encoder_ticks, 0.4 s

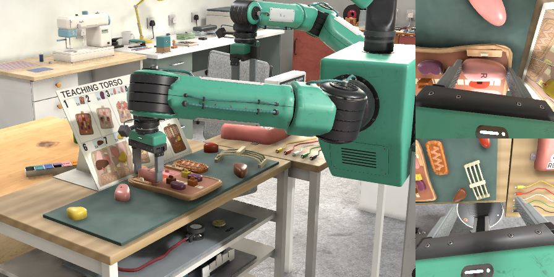R joints 111 40 -89 114 -69 97 -104, 480 -142 1035, 0 0 -100, 0 -100 0, 110. L joints 100 36 -110 95 -83 75 -50, 620 183 825, 0 0 -100, 96 -29 0, 81. Torso joints 519. Camera -296 1529 1411, 46 -84 -29, -88 -47 0
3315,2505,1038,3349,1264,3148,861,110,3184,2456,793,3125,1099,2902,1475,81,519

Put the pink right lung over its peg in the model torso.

3314,2504,1037,3347,1263,3148,859,110,3175,2454,790,3120,1095,2896,1473,72,519
